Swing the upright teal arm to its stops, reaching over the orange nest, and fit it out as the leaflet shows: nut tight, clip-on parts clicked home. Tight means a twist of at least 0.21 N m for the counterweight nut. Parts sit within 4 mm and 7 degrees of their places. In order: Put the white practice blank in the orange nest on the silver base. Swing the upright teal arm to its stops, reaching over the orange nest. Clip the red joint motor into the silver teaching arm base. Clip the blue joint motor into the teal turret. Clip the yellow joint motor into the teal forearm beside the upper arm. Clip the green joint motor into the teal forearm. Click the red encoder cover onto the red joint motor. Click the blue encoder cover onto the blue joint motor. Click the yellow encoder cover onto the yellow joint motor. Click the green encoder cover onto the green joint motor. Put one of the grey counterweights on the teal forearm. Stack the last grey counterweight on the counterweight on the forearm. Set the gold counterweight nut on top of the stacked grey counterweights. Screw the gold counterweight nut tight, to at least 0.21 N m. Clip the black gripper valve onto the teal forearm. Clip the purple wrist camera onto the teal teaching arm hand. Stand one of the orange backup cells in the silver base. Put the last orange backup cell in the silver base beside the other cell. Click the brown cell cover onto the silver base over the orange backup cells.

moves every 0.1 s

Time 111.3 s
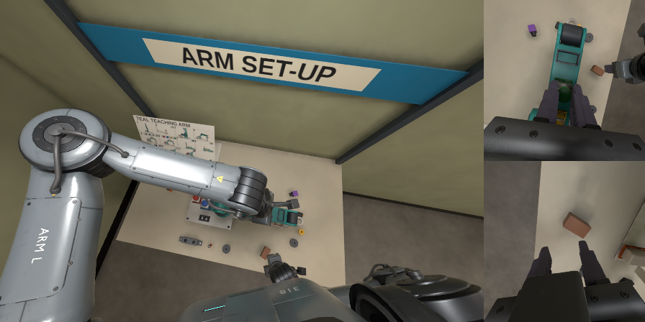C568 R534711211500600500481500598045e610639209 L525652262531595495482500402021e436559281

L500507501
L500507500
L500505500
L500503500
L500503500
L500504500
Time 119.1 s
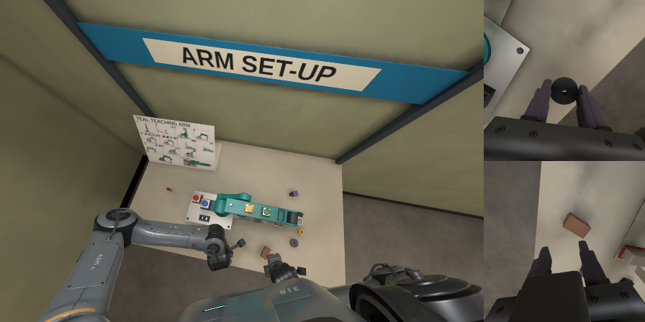C568 R534711211500600500481500598045e610639210 L482714225501600500526499403040e412624250

L505441521501509501500e526458551
L505441522501510501500e534438559
L504441523500510501500e533422555
L503441522499510501500e530412544
L503441522499511501500e522411529
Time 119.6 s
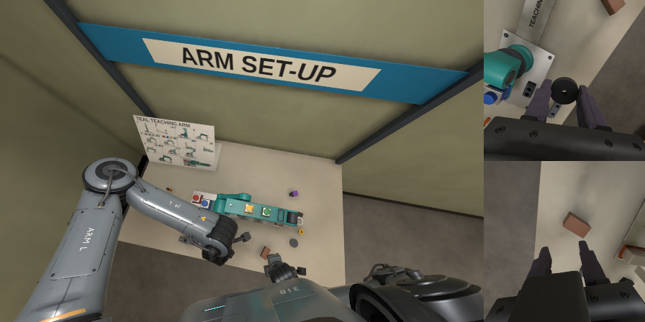C568 R534711211500600500481500598045e610639210 L484682237501600501509501400040e426589276

L504442523499511501500e512416515
L506443526499510501500e499430503
L506445529500510500500e488444495
L507452536500509500500
L509463542500508500500e489460490
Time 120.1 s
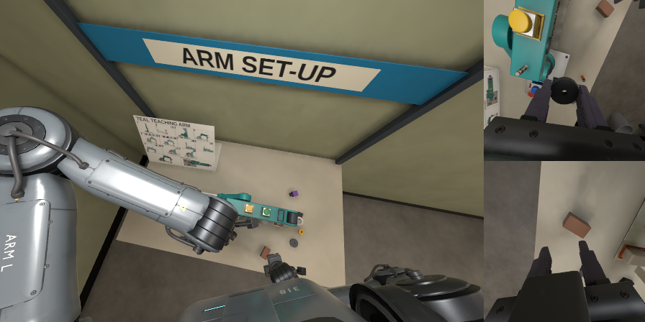C568 R534711211500600500481500598045e611639209 L487652253500600500489500401040e425554278

L510483543500507500500e499470493
L508501537500505500500e505488498
L505511523500503500500
L502512509
L500508502
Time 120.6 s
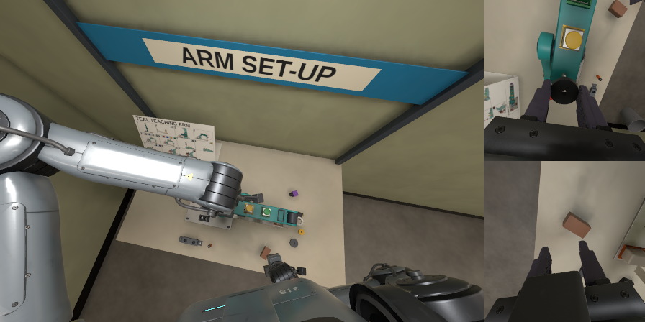C568 R534711211500600500481500598045e610639210 L490651268500600500481500402040e426548277

hold
hold
hold
L500504500
L501508500
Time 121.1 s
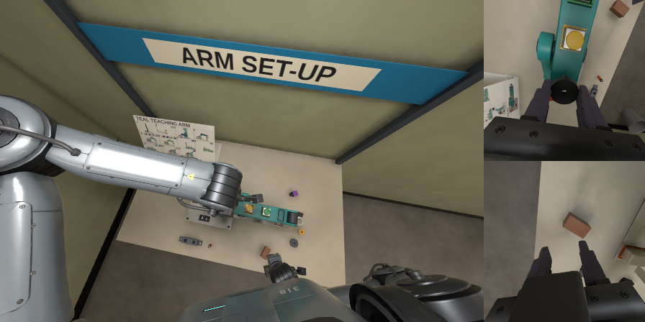C568 R534711211500600500481500598045e610639210 L490653269500600500481500402040e426549277

L501508500
L500506500
L500507500
L500507500
L500504500
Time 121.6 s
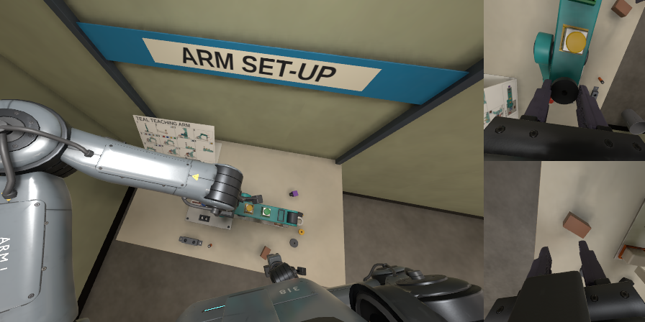C568 R534711211500600500481500598045e610639210 L490657268500600500481500402040e427552278

hold
hold
L500505500
L500510500
L500511500
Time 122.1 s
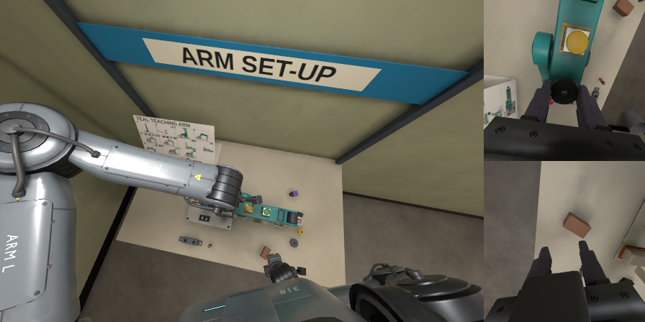C568 R534711211500600500481500598045e610639210 L490660268500600500481500402040e427554279

L500511500
L500512500
L500511500
L500506500
hold
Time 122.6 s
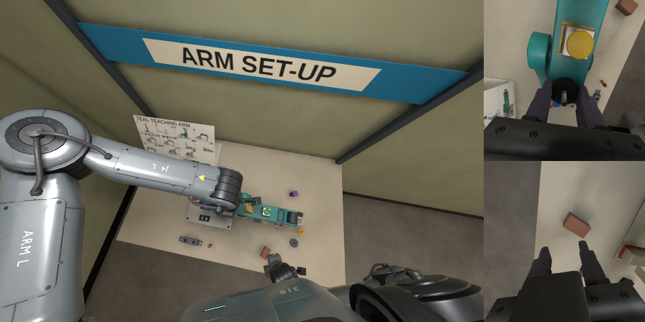C568 R534711211500600500481500598045e610639210 L490665269500600500481500402038e428558279

L500500500500500500490
L500500500500500500490
L500500500500500500490
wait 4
L500501500500500500517
hold
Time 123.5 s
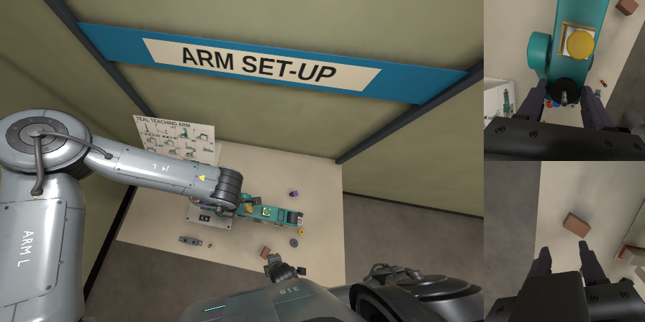C568 R534711211500600500481500598045e610639210 L490665269500600500481500402055e428558279

hold
hold
R504501502500500500519 L500495500
R511504506 L500486500
R520507510500499500500 L499477500500498500500
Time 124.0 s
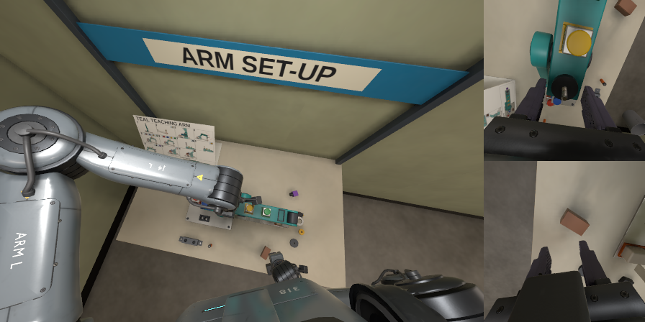C568 R537712213500600500481500598053e614636206 L490661269500600500482500402055e428556279

R528510513500497500500 L496471500500495500500
R532511515500496500500 L493467501500493500500
R534513517500496501500 L486469502499488500500
R537516519501495501500 L476476503499480500500
R540519518500494500500 L469481504500474500500e466486483
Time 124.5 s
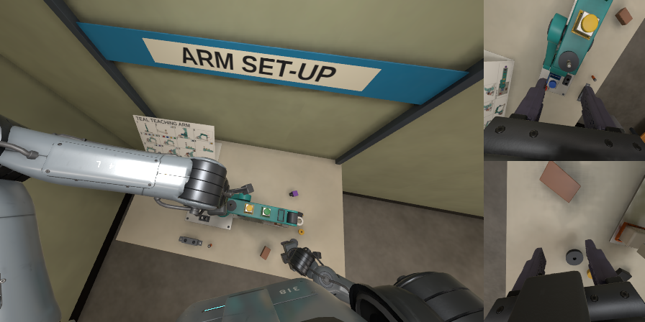C568 R556720222500600500473500596064e624620186 L482645270500600500508500400055e417546274

R537522518500495500500 L464483505500469500500
R532525515500496500500 L460485506500466500500
R520522510500497500500 L461487505500468500500
R509516505 L464488504500473501500
R502509502 L473491503499482501500e479493481
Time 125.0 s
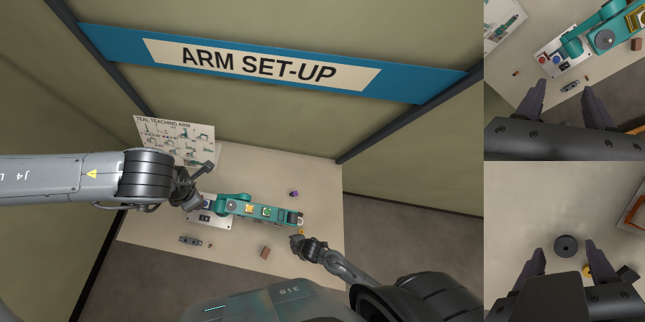C568 R568731228500600500468500595064e623619184 L462638272500600500560500420055e396542261

L482495502500489500500e487491485
L491498502500495500500e494494492
hold
L500500500
L500500500500500500500
hold
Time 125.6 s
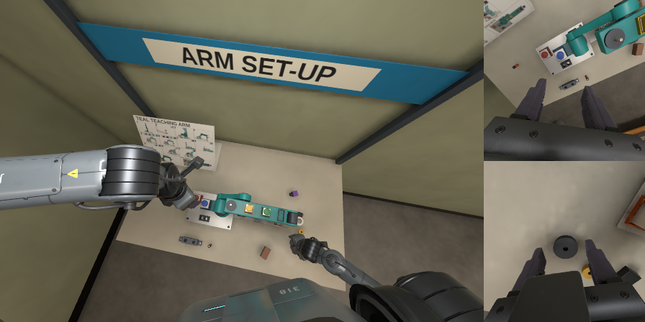C568 R567731228500600500468500595064e623620184 L458636273500600500565500424055e392540257

R501501501
R503501502
R503500502
hold
hold
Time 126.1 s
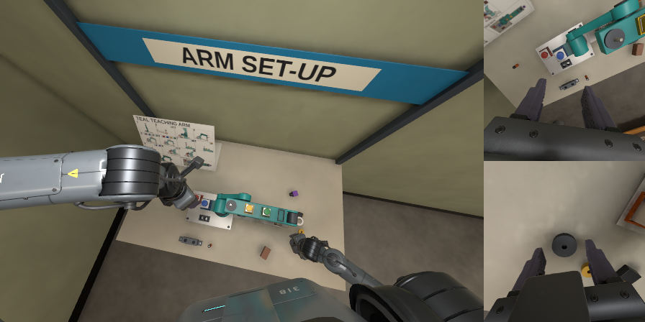C568 R568731229500600500468500595064e623620184 L458637273500600500565500424055e392540257

R499505500500500501500
R499511500
R500511500
R500508500
R500505500
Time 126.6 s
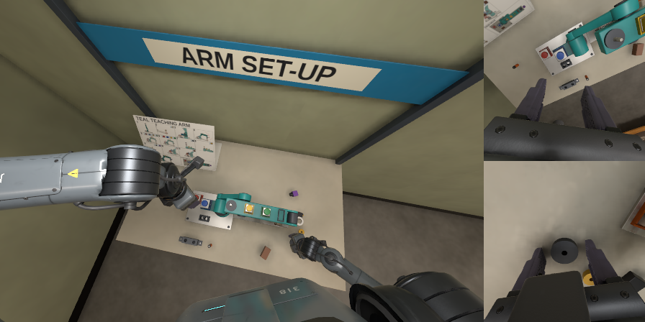C568 R568736229500600500468500595064e622622185 L458637273500600500565500424055e392540257

hold
hold
R500499500500499500465
hold
R500500500
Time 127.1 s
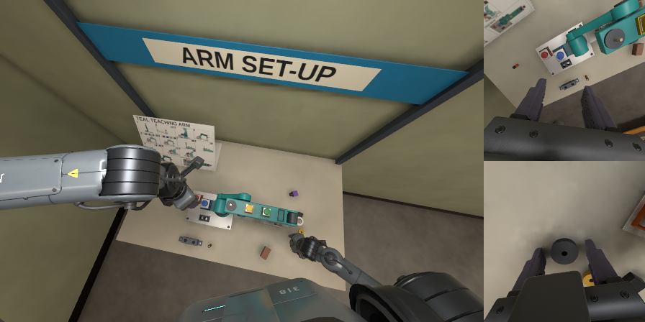C568 R568736229500600500467500594064e622622185 L458637273500600500565500424055e392540257

hold
hold
hold
hold
hold
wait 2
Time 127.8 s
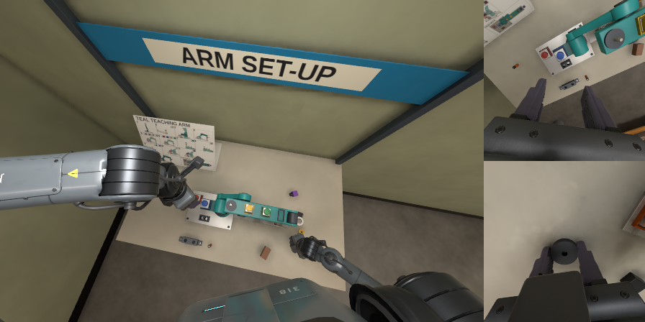C568 R568736229500600500467500594040e622622185 L458637273500600500565500424055e392540257

R500491500500501500500
R497480500500501501500
R484471501502499505500e505488492
R467465502503497511500
R450468498504496517500
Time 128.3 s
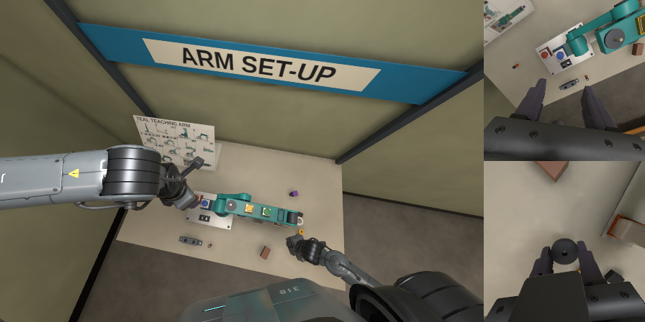C568 R558723229488599503465493594040e624618182 L458637273500600500565500424055e392540257

R439473495504496521500
R436474488502496524500
R438472482501496526500
R443467474499496527500e498495492
R448463468497496528500e501493492
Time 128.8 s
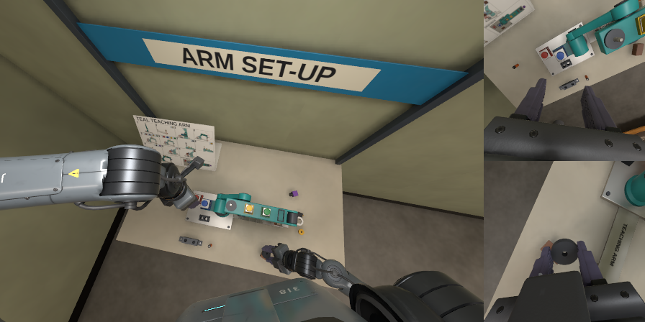C568 R525706219444583502466475591038e622616179 L458637273500600500565500424055e392540257

R455457465495496528500
R463452463493497529490
R465447469489498529490
R463445479485498529490
R458446494482497527500
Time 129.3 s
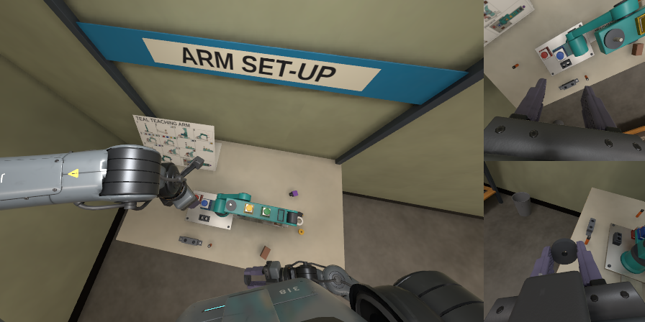C568 R503678204410542487476478594038e625614179 L458637273500600500565500424055e392540257

R455448505481494523500
R453453513482489517500
R454458517485484511500
R458463517488479504500e446555555
R465468515491477497500e438548565
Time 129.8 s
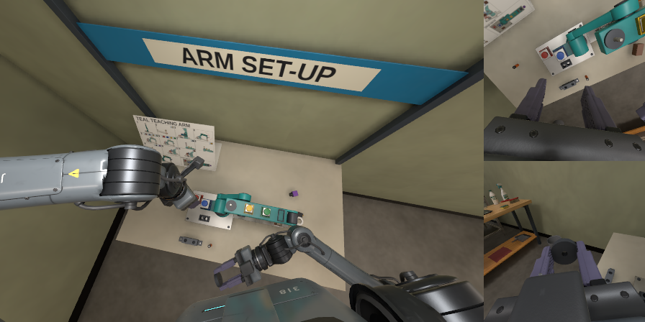C568 R479655211412515455454498589038e606640199 L458637273500600500565500424055e392540257

R474476514496476489500e439536578
R484484513501476482500
R493492515505481478500e452503592
R500500517508487477500e470486593
R506504518509491477500e479472591
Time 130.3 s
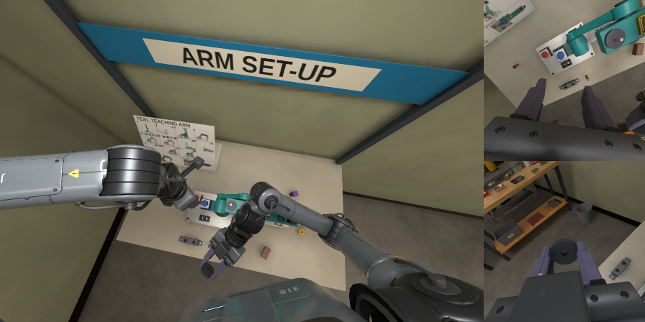C568 R474650219443545431429516569038e579647246 L458637273500600500565500424055e392540257

R509505523511494477500e481461587
R510506529514497477500e480450581
R512506534516500476500e478439575
R515505541519503476500e477429567
R516503547521506477500e475420557
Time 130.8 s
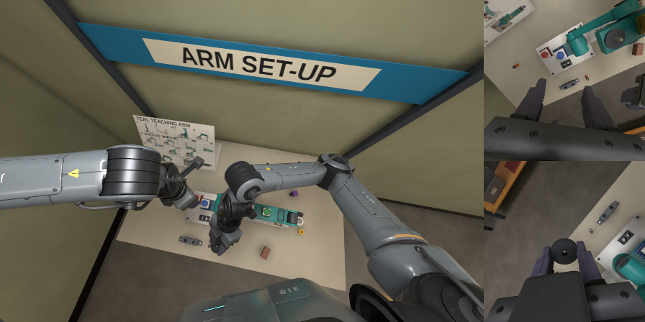C568 R481653237473582450439525575038e568618288 L458637273500600500565500424055e392540257

R517499553524509478500e474413546
R518496560526512479500e472409533
R516493557525513482500e473419519
R514492549522512487500e476433508
R510496534516509492500e483454503
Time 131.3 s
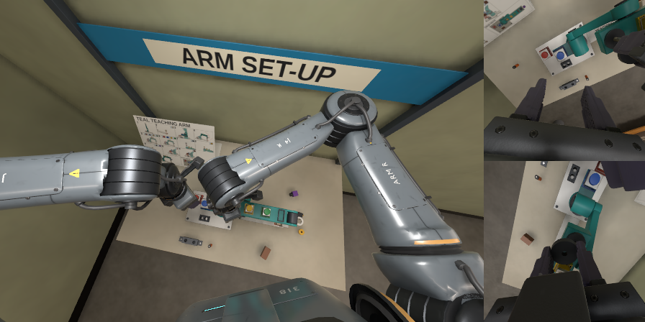C568 R489651263496600491462506592038e555574304 L458637273500600500565500424055e392540257

R505502519509505496500e490477500
R502504507e496492500
R500502502501500500500
hold
hold
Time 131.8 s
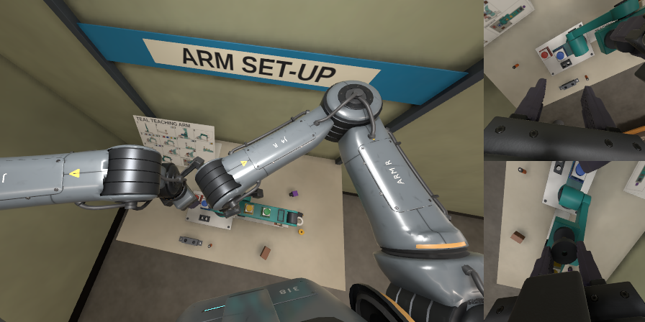C569 R489650266499600500466500594038e550566301 L456635270500600500566500424055e390538254

hold
hold
R500503499e499499500
R499508499e497498500
R499508500e497495500
R500506500e499493501
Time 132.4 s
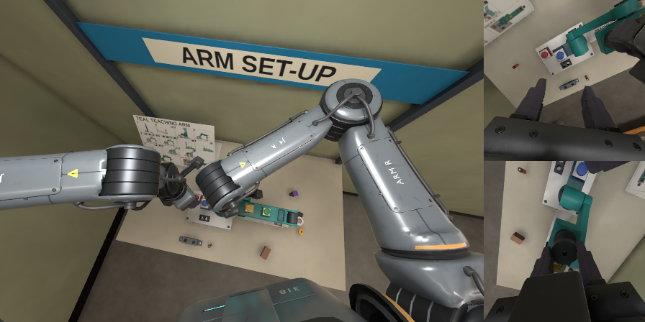C568 R490654268499600500467500594038e551567304 L458636273500600500565500424055e392540257

R500506500e498495500
R500507500e498496500
Re499497500
R500501500
hold
hold
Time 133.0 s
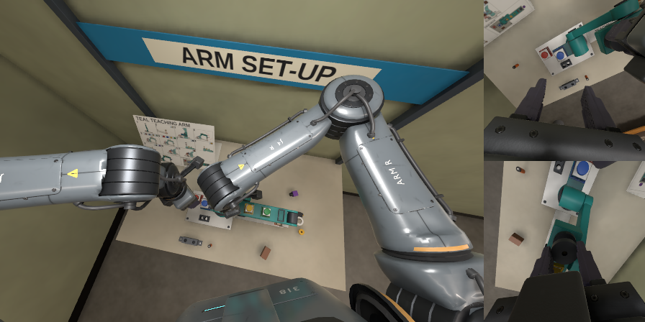C568 R490657268499600500466500594038e550565303 L458636273500600500565500424055e392540257

R500505500e500498501
R500510500e496497499
R500511500e497498500
R500510500e496498499 L500500500
R500507500e498498500
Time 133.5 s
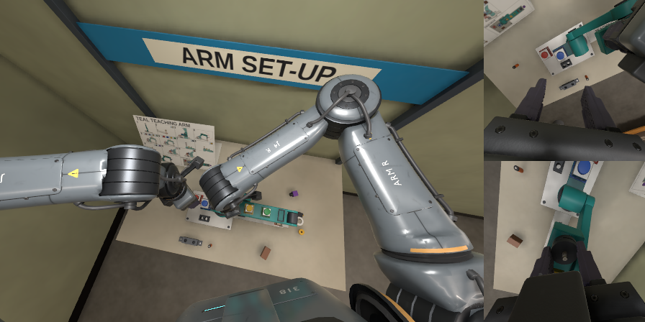C568 R491662268499600500466500594038e549564303 L458637273500600500565500424055e392540257

hold
hold
hold
R500501500500500500517
hold
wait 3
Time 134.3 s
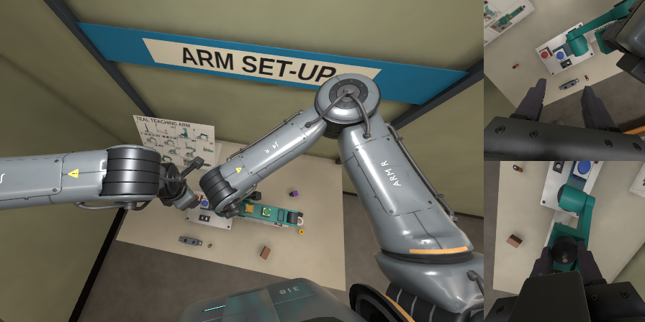C568 R490662269500600500466500594047e548564303 L458637273500600500565500424055e392540257

hold
hold
hold
R500495500 L495500502500498500500
R500487500e503488501 L486500505500494500500
R501474500499500500497e504473499 L471500510500485500500
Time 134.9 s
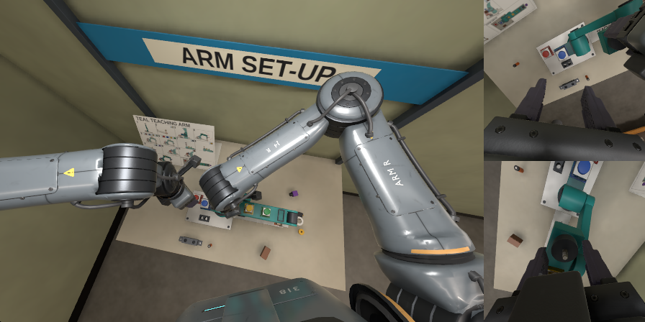C568 R491660268499600500467500594055e549562303 L456637274500600500568500427055e390540255

R502460501499500501500e507455495 L454500516500473500500
R508460502497500502500e522459497 L444500518500465500500
R517472502493500502500 L442499519500462500500e474504465
R527488506489500504500 L446500518500464501500e482498471
R537504511486501506500 L451500516500470501500e487501478
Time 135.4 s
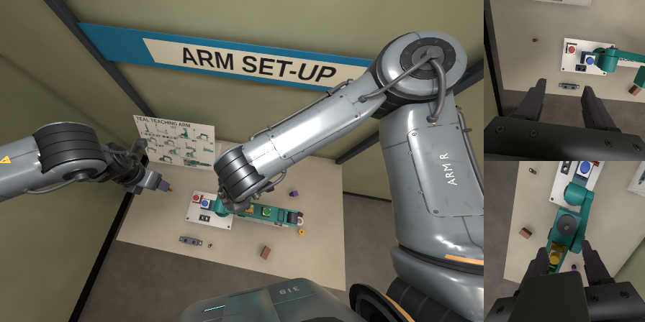C568 R498644270495599490466507594052e565548303 L427637283501600500598499480055e375543237

R541516518486504508500e582532498 L463500513500478501500e490504485
R537525527488508511500 L475500508500487501500e495503492
R536532530492511511500 L487500504500494501500e498502497
R538534529496514508500 L495500502e499500499
R542535523499515506500 Le500499500
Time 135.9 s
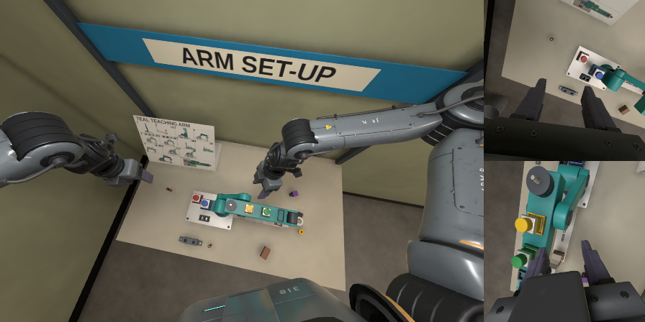C568 R519658284474593475479520596052e605564296 L415637287500600500600500504055e372545232

R547535514500513504500 L500500500500500500500
R550534507500511501500
R551533502500510500500
R551533498500509499500
R552533494500509498500
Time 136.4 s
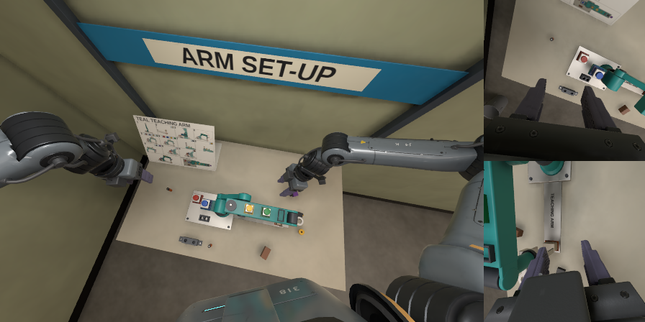C568 R546677287467592481499520598052e629574278 L415637287500600500600500504055e372544232

R551533490500508498500
R550534486500507497500
R546535481501506495500
R543537476502506494500
R536537468502505492500e511510479
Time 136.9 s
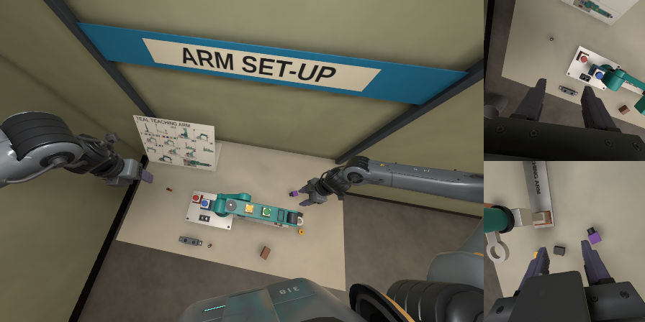C568 R573696278471595486514519597052e640578262 L415637287500600500600500504055e372544232

R529536460503504490500e507516481
R518535455505502489500e503517488
R508534451506501489500e497521496 L500500500
R500534451506500489500e491529502
R495535452506499489500e486538503
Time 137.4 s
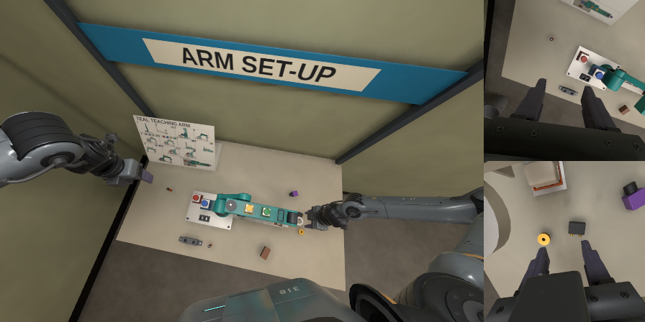C568 R581716253490599495520507598052e640590257 L415637287500600500600500504055e372544233

R493533462505499491500e484539502
R494528476503499495500
R497521489502500497500
R500513497
R500506499
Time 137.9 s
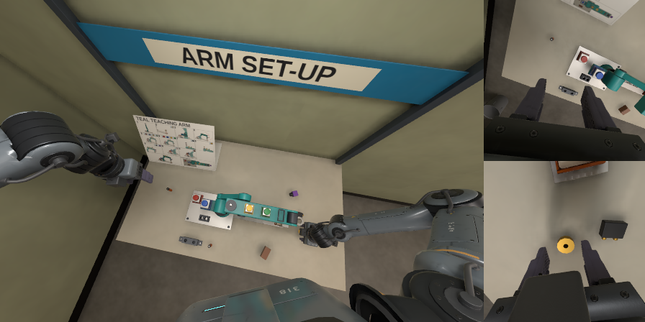C568 R579730241500600500519500598052e633604258 L415637287500600500600500504055e372544233

R500502500
hold
hold
R500503502
R500507502
R500510502
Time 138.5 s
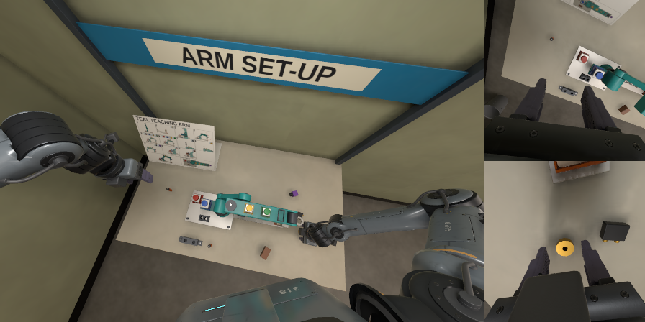C568 R579732242500600500519500598052e632606259 L415637287500600500600500504055e372544233

R500512501500499500500
R500510500
R500506500
hold
hold
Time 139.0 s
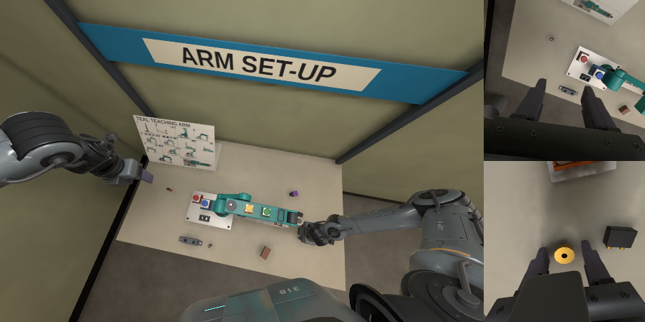C568 R579736242500600500519500598052e630608259 L415637287500600500600500504055e372544233

R500500500500500500465
hold
hold
hold
hold
hold
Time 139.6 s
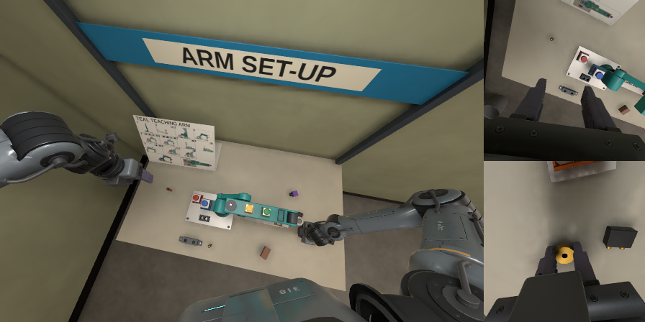C568 R579736242500600500519500598028e630608259 L415637287500600500600500504055e372544233

hold
hold
R500491500
R499480499499499500500
R492471495499490502500
R482468490500480504500
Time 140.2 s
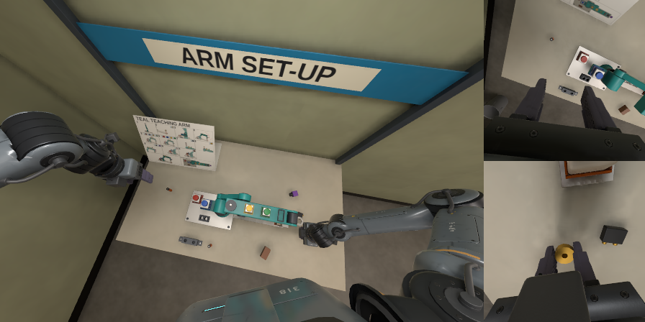C568 R576726240498600499508501600028e633604258 L415637287500600500600500504055e372544233

R473476485501472506500e503496498
R468487481501466507500e496506501
R466494479502464507500e492512502
R467495479502463507500e491515499
R468495478503463508500e492515498
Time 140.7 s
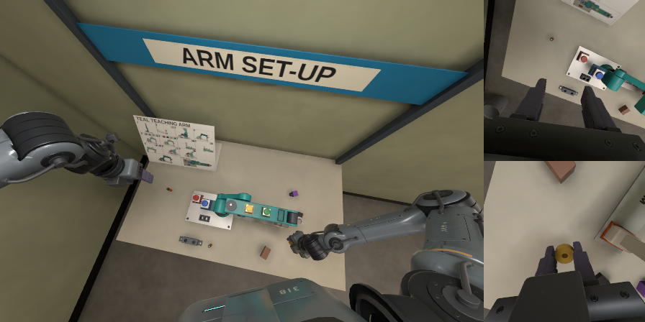C568 R559720230486599497445495584028e631607258 L415637287500600500600500504055e372545233

R467494477504463509500e492516497
R468493477505464509500e489516500
R468492477506464508500e490516498
R468490477507464509500e489516497
R469489476507464509500e490516495
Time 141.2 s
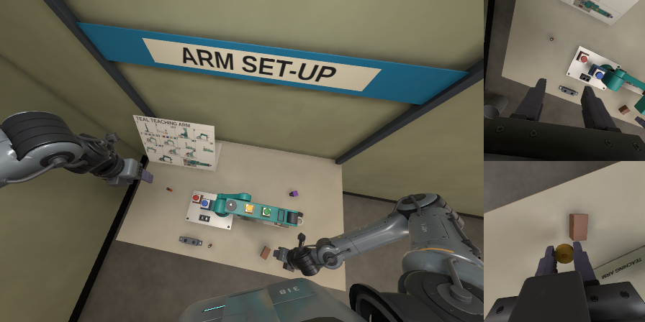C568 R541715217473596494407476528028e625616258 L415636287500600500600500504055e372544233

R470488477508464510500e488515496
R469487479509465510500e489515495
R465485485511466511500e486514499
R462484491512467513500e482513506
R457482502513468515500e484510507
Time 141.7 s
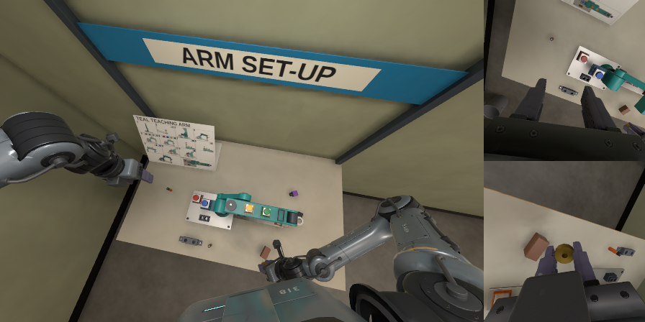C568 R522708209458590490418458461028e618624257 L415637287500600500600500504055e372544233

R454480509514469516500e483507512
R452478515515470517500
R450476521516470518500
R451473525516470517500
R454470526516470516500
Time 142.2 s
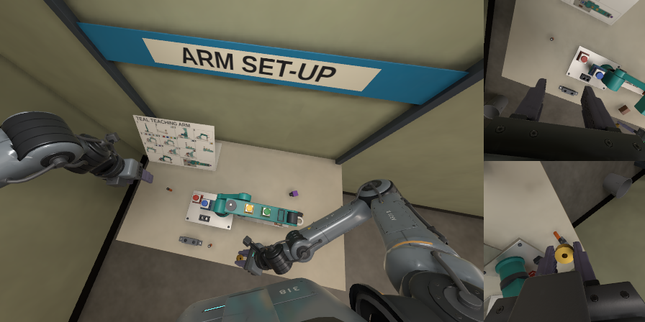C568 R495694219438577485470459414028e605625270 L415637287500600500600500504055e372544233

R458469527516470515500
R463468526516469513500
R470469525516468509500
R477470523517468507500e463461539
R485472522518468504500
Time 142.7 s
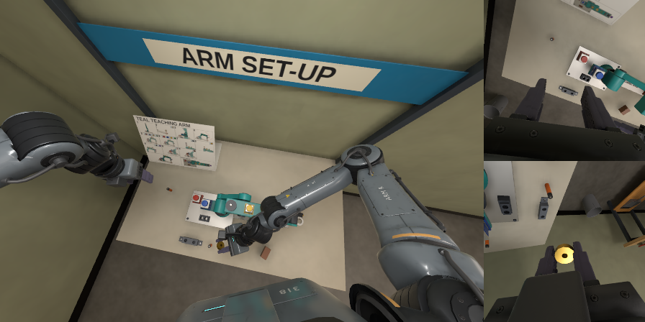C568 R478677233437572469533489406028e587610291 L415637287500600500600500504055e372544233

R492474523519468501500
R498475525519468498500
R503476527520469495500
R509475530521470492500
R513474533521471489500
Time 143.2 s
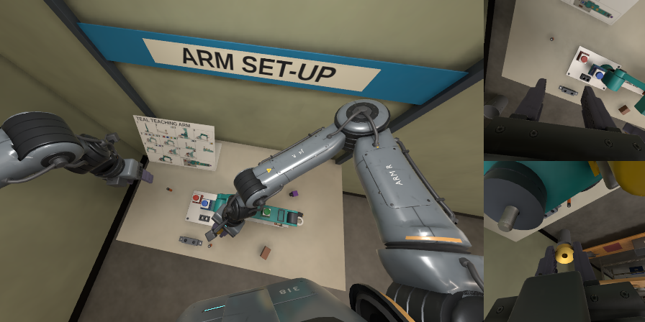C568 R480663248463588470581514443028e568581304 L415637287500600500600500504055e372544233

R518473538522474485500
R520472540522477483500e462433495
R520474537520481484500e466437489
R518479532517486486500e470450485
R512492521511492490500
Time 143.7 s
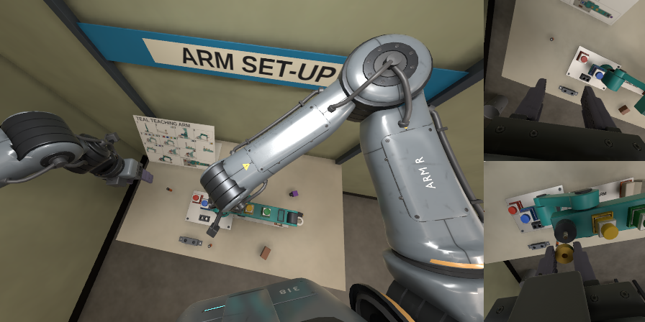C568 R490650267497600497598502480028e550547301 L415637287500600500600500504055e372544233

R505503509505496495500
R502504503
R500501501501500500500
hold
hold
